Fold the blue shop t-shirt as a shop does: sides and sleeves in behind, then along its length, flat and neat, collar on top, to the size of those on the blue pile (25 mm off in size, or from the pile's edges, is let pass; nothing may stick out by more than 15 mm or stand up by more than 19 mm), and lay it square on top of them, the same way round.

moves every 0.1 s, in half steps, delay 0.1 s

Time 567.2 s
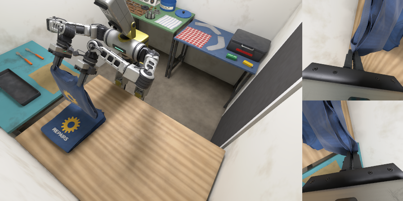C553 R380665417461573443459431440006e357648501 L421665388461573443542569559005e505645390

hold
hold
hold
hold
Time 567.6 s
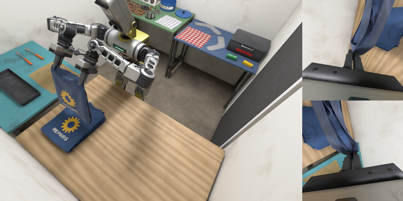C553 R380664418461572443459431440006e357648501 L422664389461572443542569559005e506645391

hold
hold
R500500498 L500500498
R493502489499500502500 L493500489499500502500
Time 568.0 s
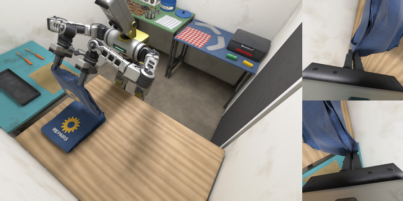C553 R380664418461572443459431440006e357648501 L422664389461572443542569559005e505645391

R487502481497500503500 L489502480497498503500
R484502475495500503500 L485504475497498503500
R483502473495500503500 L484504475497498503500
R480504468495500503500 L480504470495498505500
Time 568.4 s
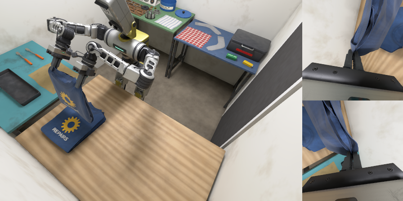C553 R378665414460570441460429442006e358649500 L419665385460570441540571558005e505646390

R476504461495500503500 L476504463
R473506457497500503500 L473504457495500503500
R471506458497498503500 L473504457495500503500
R473504457495498503500 L471504460495500505500
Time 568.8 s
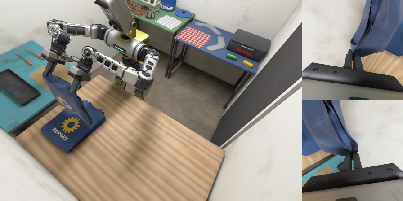C553 R372666405458568439462426444006e358651497 L414666377459567439538574555005e503648390

R473502459493500504500 L471504460495500505500
R473504459495500505500 L473504459495498503500
R471504458495500505500 L473504459495498503500
R471504458495500503500 L473504459495500503500
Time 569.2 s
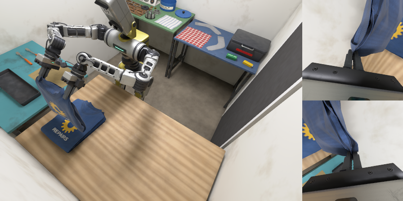C553 R367667396457564437464423447006e359653493 L408667367457564436536577553005e501650390

R473504459495500503500e507502486 L475504459495500505500
R477506465495498503500 L477506465
R480504468 L478506468497500503500
R478506470497500503500 L478504470495500503500e486502503
